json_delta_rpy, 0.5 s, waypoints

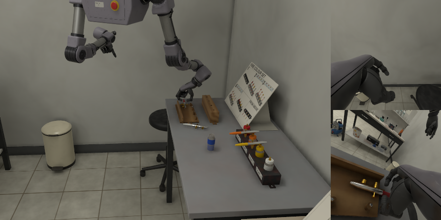R 358 -242 23, -2 3 -100, -19 98 4, 13, tips 16 27 108, 23 66 110, 5 44 75, -11 40 66, -27 37 60. L 388 300 253, 36 -30 -88, -64 -77 0, 28, tips 15 -17 125, 23 -76 126, 5 -43 74, -11 -40 66, -27 -38 59. Base. Camera -1400 -940 826, 82 39 -42, 43 -90 1

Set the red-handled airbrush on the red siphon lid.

{"right": {"position": {"x": -0.6, "y": 0.7, "z": -20.6}, "rotation": {"roll": -0.1, "pitch": -0.1, "yaw": 0.0}, "thumb": {"thumb_x": -0.2, "thumb_y": -0.5, "thumb_z": 0.5}, "index": {"index_x": -0.1, "index_y": 0.2, "index_z": 0.1}, "middle": {"middle_x": 0.0, "middle_y": 0.0, "middle_z": 0.1}, "ring": {"ring_x": 0.0, "ring_y": 0.1, "ring_z": 0.0}, "little": {"little_x": 0.0, "little_y": -0.1, "little_z": 0.0}}, "left": {"thumb": {"thumb_x": -0.1, "thumb_y": -0.1, "thumb_z": 0.0}, "index": {"index_x": 0.2, "index_y": -0.4, "index_z": 0.0}, "middle": {"middle_x": 0.0, "middle_y": 0.2, "middle_z": -0.6}, "ring": {"ring_x": -0.1, "ring_y": -0.4, "ring_z": -0.1}, "little": {"little_x": -0.1, "little_y": 0.0, "little_z": 0.1}}, "base": {"forward": -0.1, "left": -0.1, "turn_left": 0.0}}
